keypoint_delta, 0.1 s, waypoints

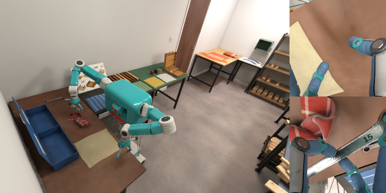R -515 1021 1157, 0 100 2, 46 -2 89, 11, tips 0 -12 111, 85 0 117, 0 12 111, -83 0 118. L -4 1011 733, 0 100 0, 91 0 -42, 45, tips 0 29 123, 96 0 108, 0 -29 123, -96 0 108. Base. Camera 1116, 9 56 82, 99 -15 0

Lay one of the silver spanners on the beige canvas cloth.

R551500444504500509496501489t500508494i501500499m500491494r503500502 L500501500504499497496499501i501500500m500500500r499500500 B499500500
